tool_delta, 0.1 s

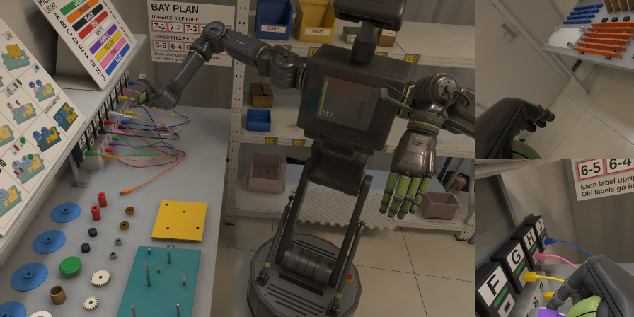R -362 739 1318, -76 63 14, 12 -8 99, 2, tips 16 35 125, 16 59 126, 7 45 62, -10 43 56, -22 42 51. L 354 516 598, 0 100 0, 44 0 90, 96, tips 15 12 123, 21 -106 124, 4 -106 125, -13 -107 122, -28 -104 102. Base. Camera 889, 3 60 80, 100 -6 0

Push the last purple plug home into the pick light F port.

R510514532499500500498t501520493i503481493m500499501r500500500l500500500 L500500500
